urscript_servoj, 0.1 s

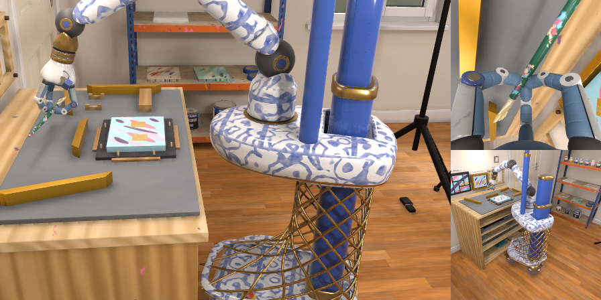R joints -27 42 -10 79 14 43 0, 640 227 876, 26 15 -95, 94 18 28, 6, tips 0 -16 131, 7 4 131, -8 5 130. Torso joints 460. Base. Camera -79 1377 1391, 17 -88 -43, -98 -21 3
servoj([-0.4636, 0.7313, -0.1740, 1.3725, 0.2400, 0.7567, -0.0027])
rq_move(244)
set_thumb([0.000, -0.016, 0.131])
set_index([0.007, 0.004, 0.131])
set_middle([-0.008, 0.005, 0.130])
set_torso([0.460])
set_base([0.000, 0.000, 0.0000])

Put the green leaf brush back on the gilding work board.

servoj([-0.4361, 0.7892, -0.1454, 1.3317, 0.2290, 0.7545, -0.0794])
rq_move(255)
set_thumb([0.000, -0.004, 0.123])
set_index([0.004, -0.005, 0.126])
set_middle([-0.007, -0.004, 0.128])
set_base([0.000, 0.000, -0.0002])
